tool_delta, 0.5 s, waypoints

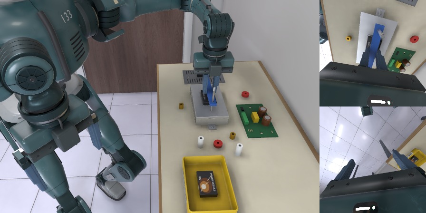R -178 379 279, 0 100 0, 67 0 74, 110. L 145 485 631, 0 100 0, 100 0 2, 19. Base. Camera 1325, -2 66 75, 100 3 0

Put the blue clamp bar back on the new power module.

R500500500 L500500517500500500481
